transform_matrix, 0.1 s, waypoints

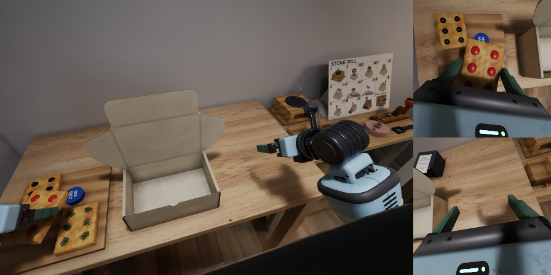R 432 -346 176, 71 0 -70, -1 -100 0, 110. L 425 311 142, 52 -16 -84, -29 -96 0, 86. Base. Camera 96 -23 585, 70 -21 -68, -28 -96 0
right matrix: 0.700 -0.006 0.714 0.432 -0.007 -1.000 -0.002 -0.346 0.714 -0.003 -0.700 0.176; gripper: 0.110
left matrix: 0.804 -0.292 0.518 0.425 -0.248 -0.956 -0.155 0.311 0.541 -0.004 -0.841 0.142; gripper: 0.086
base: 0.000 0.000 0.000

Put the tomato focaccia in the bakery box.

right matrix: 0.700 -0.006 0.714 0.432 -0.007 -1.000 -0.001 -0.346 0.714 -0.004 -0.700 0.176
left matrix: 0.808 -0.274 0.522 0.433 -0.231 -0.962 -0.148 0.225 0.543 -0.001 -0.840 0.169; gripper: 0.085
base: 0.000 0.000 -0.001
